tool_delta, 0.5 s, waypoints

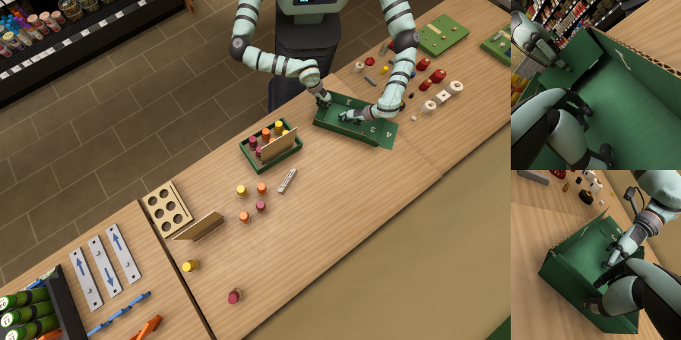R 235 902 611, -9 100 4, 90 10 -43, 6, tips 13 35 104, 13 71 105, 5 37 61. L 369 955 547, 0 100 0, 96 0 -28, 29, tips 13 -10 91, 13 -68 91, 5 -36 63. Base. Camera 956, -6 95 32, 100 6 0

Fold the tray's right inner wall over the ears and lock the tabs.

R499504499525501500494t501509496i501490499m500500498 L500503510500501501498t497500500i500505501m500500500 B500500500
